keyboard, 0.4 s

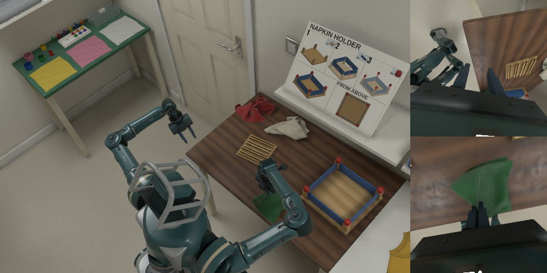R 70 1532 854, 0 100 -1, 67 0 -74, 3. L -288 1467 1150, 33 91 -26, 89 -20 41, 40. Base. Camera 2369, -11 78 61, 99 14 0

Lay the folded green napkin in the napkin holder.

R> d1 r6 s2 x3
